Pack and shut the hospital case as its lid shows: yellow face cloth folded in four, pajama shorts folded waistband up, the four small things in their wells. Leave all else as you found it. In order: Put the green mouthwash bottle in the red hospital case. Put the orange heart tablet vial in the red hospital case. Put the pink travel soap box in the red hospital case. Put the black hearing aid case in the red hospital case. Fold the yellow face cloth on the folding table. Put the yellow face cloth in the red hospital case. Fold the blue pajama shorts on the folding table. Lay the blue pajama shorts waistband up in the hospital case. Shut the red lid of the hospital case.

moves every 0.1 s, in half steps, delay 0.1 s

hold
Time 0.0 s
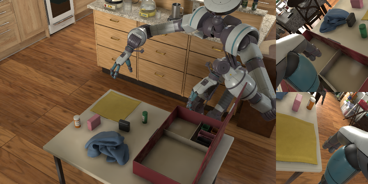C537 R473801707499600500417500444119t521486652i530630654m506630655e516779831 L590780601499600500583500556119t521513652i530370654m506370654e703794600

R500502500 L500502500
hold
R500502500e504492501 Le507494505
Re508484503 Le512488509
R500502500e509480505 L500502500e515484512
R502506501e511480506 Le516484514
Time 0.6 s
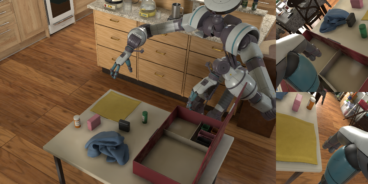C537 R472801707499600500417500444119t521486652i530630654m506630655e517777832 L590780601499600500583500556119t521513652i530370654m506370654e705792601

Re511476506 Le517480517
R500502500e513470505 Le521474518
Re513468505 L502504501e522474521
R502504501e515466505 Le522472521
Re515466505 Le522472523
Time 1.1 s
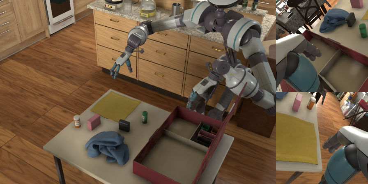C537 R473802707499600500417500444119t521486652i530630654m506630655e520769833 L590781601500600500583500556119t521513652i530370654m506370654e710786606

Re516464504 Le520470522
Re516464502 Le520470522
Re516464502 Le520468522
Re519464500 Le519468524
Re519462500 Le518466526
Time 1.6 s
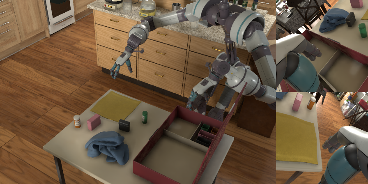C537 R473802707500600500417500444119t521486652i530630654m506630655e524760833 L590781601500600500583500556119t521513652i530370654m506370654e715778611

Re520460499 Le516466525
R502500501e520462497 L502500501e515468524
Re518470498 Le512474519
R500500500e513476498 L500500500e507480515
R500502500e510484497 L500500500e505486510
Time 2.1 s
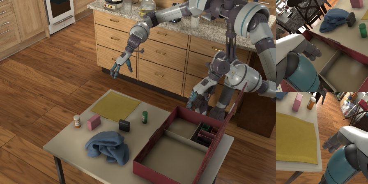C537 R473801707499600500417500444119t521486652i530630654m506630655e528751833 L590781601500600500583500556119t521513652i530370654m506370654e719770617

R499492497e507488498 Le502490505
Re504492499
R499500502
hold
hold
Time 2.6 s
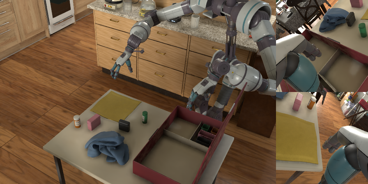C537 R473802707500600500417500444119t521486652i530630654m506630655e529750833 L590781601500600500583500556119t521513652i530370654m506370654e719769618

hold
hold
B502499501
B506495504
B512491509
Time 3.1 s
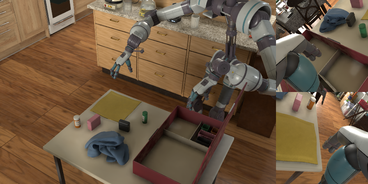C537 R472801707499600500418500443119t521486652i530630654m506630655e528750832 L590781601499600500582500557119t521513652i530370654m506370654e719769618

B518486514
B525481519
R496502499 B531476523
B536473527
B540470530
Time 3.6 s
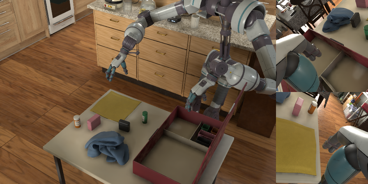C537 R461801696499600500421499438119t521486652i530630654m506630655e507749823 L585780597499600500579501562119t521513652i530370654m506370654e712769623

B544467533
B547465535
B549464537
B551463538
B552462538
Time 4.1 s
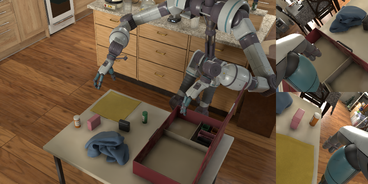C537 R441801672499600500429500429119t521486652i530630654m506630655e469749803 L576780589499600500571500571119t521513652i530370654m506370654e698769630

B552462538
B550463537
B548464536
B546466534
B543468532
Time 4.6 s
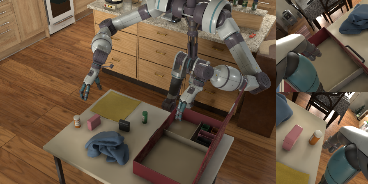C537 R422801642500600500439500421119t521486652i530630654m506630655e433749777 L567780578499600500561500579119t521513652i530370654m506370654e683769635

B538472529
B533475526
B528479521
B523483517
B517487512
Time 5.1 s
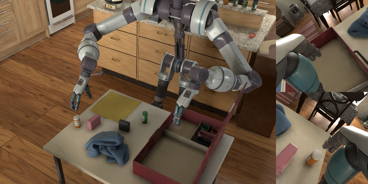C537 R411801621500600500447500415119t521486652i530630654m506630655e412749757 L561781570499600500553500585119t521513652i530370654m506370654e673769638

B510492508
hold
hold
L502498505 B500500500
R502498501 L491504514t500497501i500503501m500504500
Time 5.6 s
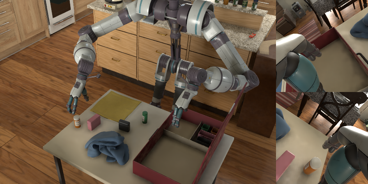C537 R410801616500600500449500414119t521486652i530630654m506630655e409749754 L561780569499600500551500586119t521513652i530370654m506370654e671769638

L474510525t500493501i500507501m500507500
L455514541t500490501i500510501m500510500
L447514553t500490500i500510500m500510500
L443516563t500490500i500509500m500511500
L443520563t500490500i500509500m500511500
